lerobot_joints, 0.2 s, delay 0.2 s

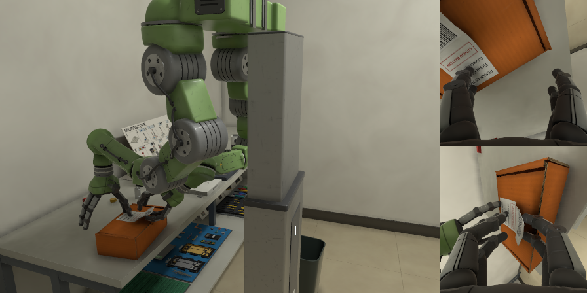R joints -78 -34 11 119 104 92 44, 314 11 104, 78 13 -62, -61 -10 -79, 25, tips 19 -20 146, 18 21 148, -18 22 147, -18 -19 147. L joints -21 -26 64 64 132 127 39, 430 79 88, 3 4 -100, 44 90 5, 126, tips 18 74 147, 18 -76 146, -18 -77 145, -18 74 147. Torso joints 744. Base. Camera -317 909 596, 36 -90 -25, -93 -37 -2
{"right_j1.pos": -77.7, "right_j2.pos": -34.1, "right_j3.pos": 11.4, "right_j4.pos": 119.0, "right_j5.pos": 103.8, "right_j6.pos": 92.3, "right_j7.pos": 43.9, "right_grip.pos": 20, "right_thumb_x.pos": 18.6, "right_thumb_y.pos": -19.9, "right_thumb_z.pos": 146.3, "right_index_x.pos": 18.4, "right_index_y.pos": 21.3, "right_index_z.pos": 147.7, "right_middle_x.pos": -18.4, "right_middle_y.pos": 22.0, "right_middle_z.pos": 146.7, "right_ring_x.pos": -18.4, "right_ring_y.pos": -19.4, "right_ring_z.pos": 146.6, "left_j1.pos": -20.8, "left_j2.pos": -25.5, "left_j3.pos": 63.9, "left_j4.pos": 64.1, "left_j5.pos": 131.8, "left_j6.pos": 127.2, "left_j7.pos": 38.7, "left_grip.pos": 100, "left_thumb_x.pos": 18.1, "left_thumb_y.pos": 74.4, "left_thumb_z.pos": 146.7, "left_index_x.pos": 18.4, "left_index_y.pos": -75.7, "left_index_z.pos": 146.1, "left_middle_x.pos": -18.4, "left_middle_y.pos": -76.9, "left_middle_z.pos": 145.0, "left_ring_x.pos": -18.4, "left_ring_y.pos": 74.3, "left_ring_z.pos": 146.6, "t1.pos": 744.2, "forward.pos": 0.0, "left.pos": 0.0, "turn_left.pos": 0.0}

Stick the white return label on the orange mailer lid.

{"right_j1.pos": -83.8, "right_j2.pos": -35.4, "right_j3.pos": 11.6, "right_j4.pos": 119.6, "right_j5.pos": 100.1, "right_j6.pos": 98.2, "right_j7.pos": 45.8, "right_grip.pos": 19, "right_thumb_x.pos": 18.6, "right_thumb_y.pos": -19.7, "right_thumb_z.pos": 145.8, "right_index_x.pos": 18.4, "right_index_y.pos": 19.3, "right_index_z.pos": 145.7, "right_middle_x.pos": -18.4, "right_middle_y.pos": 20.9, "right_middle_z.pos": 146.9, "right_ring_x.pos": -18.4, "right_ring_y.pos": -19.4, "right_ring_z.pos": 146.2, "left_j1.pos": -21.3, "left_j2.pos": -25.5, "left_j3.pos": 63.5, "left_j4.pos": 64.1, "left_j5.pos": 131.0, "left_j6.pos": 126.6, "left_j7.pos": 39.6, "left_grip.pos": 95, "left_thumb_x.pos": 18.2, "left_thumb_y.pos": 74.6, "left_thumb_z.pos": 146.8, "left_index_x.pos": 18.4, "left_index_y.pos": -69.1, "left_index_z.pos": 148.4, "left_middle_x.pos": -18.4, "left_middle_y.pos": -71.3, "left_middle_z.pos": 147.9, "left_ring_x.pos": -18.4, "left_ring_y.pos": 74.3, "left_ring_z.pos": 146.7, "t1.pos": 744.2, "forward.pos": -0.1, "left.pos": -0.1, "turn_left.pos": 0.0}
